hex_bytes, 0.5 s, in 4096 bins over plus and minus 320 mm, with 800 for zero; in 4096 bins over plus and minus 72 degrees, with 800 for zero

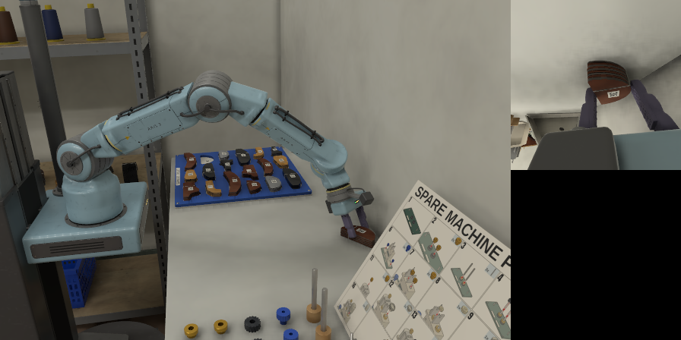R 229 562 969, 30 90 -31, 72 0 70, 46. Base. Camera 1367, -1 37 93, 100 3 0

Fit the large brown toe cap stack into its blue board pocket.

7DC8097218038008067A8800800800
